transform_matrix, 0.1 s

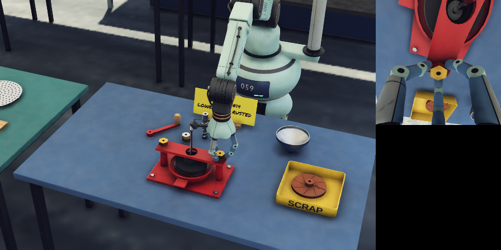R 625 37 903, 0 -1 -100, -97 23 0, 29, tips 0 -22 147, 20 11 147, -19 12 148. Base. Camera 2041 475 2047, -77 -30 -57, -36 93 0
matrix: -0.230 -0.973 -0.001 0.625 -0.973 0.230 -0.005 0.037 0.005 0.000 -1.000 0.903; gripper: 0.029; thumb: 0.000 -0.022 0.147; index: 0.020 0.011 0.147; middle: -0.019 0.012 0.148
base: 0.000 0.000 0.000

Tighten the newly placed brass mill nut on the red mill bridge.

matrix: -0.526 -0.850 -0.003 0.625 -0.850 0.527 -0.005 0.037 0.005 0.000 -1.000 0.902; gripper: 0.014; thumb: 0.000 -0.017 0.144; index: 0.012 0.007 0.143; middle: -0.010 0.006 0.143
